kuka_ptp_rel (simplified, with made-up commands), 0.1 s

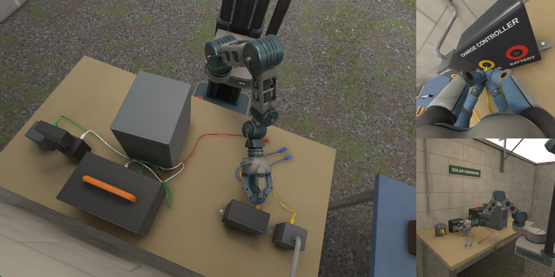R joints 8 -52 41 118 30 -41 -151, 715 264 61, 87 32 -38, -35 -15 -93, 2, tips 0 -7 160, 10 0 161, 0 13 155, -13 0 156. Torso joints 540. Base. Camera 937 54 922, -43 -4 -90, -27 96 9

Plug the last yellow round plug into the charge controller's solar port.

PTP_REL {A1 0.13, A2 0.15, A3 0.16, A4 -0.37, A5 -0.40, A6 0.05, A7 -0.43}
GRIP(0.0)
